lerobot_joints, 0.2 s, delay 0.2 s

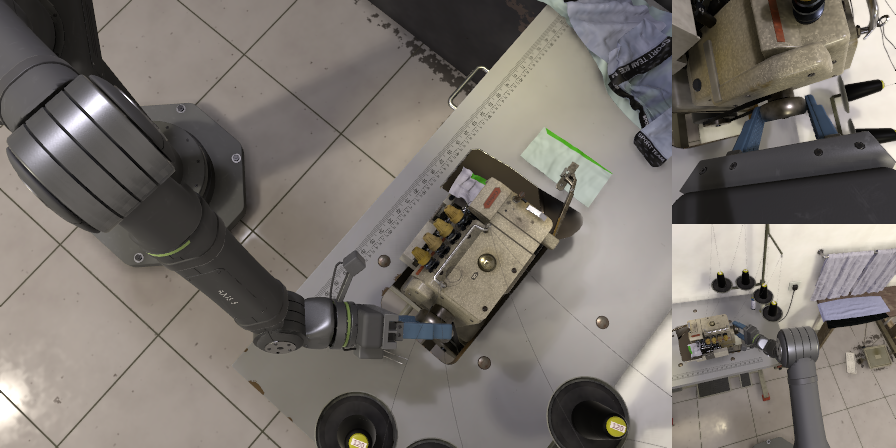R joints -32 72 79 -53 -57 -56, 545 509 757, 24 94 -24, 23 18 96, 58. Camera 544 364 1645, -20 5 -98, 22 97 0
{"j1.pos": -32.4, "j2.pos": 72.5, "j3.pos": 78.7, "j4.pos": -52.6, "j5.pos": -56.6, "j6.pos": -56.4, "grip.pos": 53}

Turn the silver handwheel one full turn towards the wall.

{"j1.pos": -33.0, "j2.pos": 66.4, "j3.pos": 73.1, "j4.pos": -92.2, "j5.pos": -39.8, "j6.pos": -2.2, "grip.pos": 45}
